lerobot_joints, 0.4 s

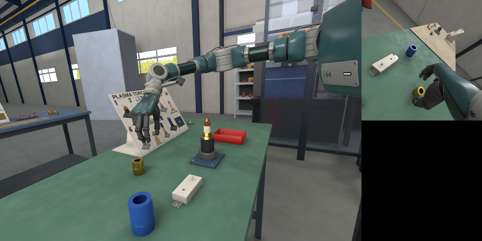R joints 88 25 -98 69 120 -53 -49, 619 20 995, -2 2 -100, 15 99 1, 56, tips 15 12 125, 24 82 125, 6 82 125, -10 40 66, -22 39 59. Torso joints 757. Base. Camera 395 530 1176, 22 -94 -24, -97 -21 -6
{"j1.pos": 87.7, "j2.pos": 25.0, "j3.pos": -98.2, "j4.pos": 68.8, "j5.pos": 120.0, "j6.pos": -53.2, "j7.pos": -49.0, "grip.pos": 58, "thumb_x.pos": 15.4, "thumb_y.pos": 11.6, "thumb_z.pos": 124.6, "index_x.pos": 23.8, "index_y.pos": 82.3, "index_z.pos": 125.1, "middle_x.pos": 6.2, "middle_y.pos": 82.4, "middle_z.pos": 125.2, "ring_x.pos": -10.2, "ring_y.pos": 40.0, "ring_z.pos": 66.0, "little_x.pos": -21.7, "little_y.pos": 39.5, "little_z.pos": 59.4, "t1.pos": 757.2, "forward.pos": 0.0, "left.pos": 0.0, "turn_left.pos": 0.0}

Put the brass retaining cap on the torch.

{"j1.pos": 82.5, "j2.pos": 14.0, "j3.pos": -97.2, "j4.pos": 49.4, "j5.pos": 121.8, "j6.pos": -53.9, "j7.pos": -57.0, "grip.pos": 58, "thumb_x.pos": 15.4, "thumb_y.pos": 11.4, "thumb_z.pos": 124.6, "index_x.pos": 23.8, "index_y.pos": 82.5, "index_z.pos": 125.1, "middle_x.pos": 6.2, "middle_y.pos": 82.0, "middle_z.pos": 125.1, "ring_x.pos": -10.2, "ring_y.pos": 39.9, "ring_z.pos": 65.9, "little_x.pos": -21.0, "little_y.pos": 39.5, "little_z.pos": 58.9, "t1.pos": 759.0, "forward.pos": 0.0, "left.pos": 0.0, "turn_left.pos": 0.0}
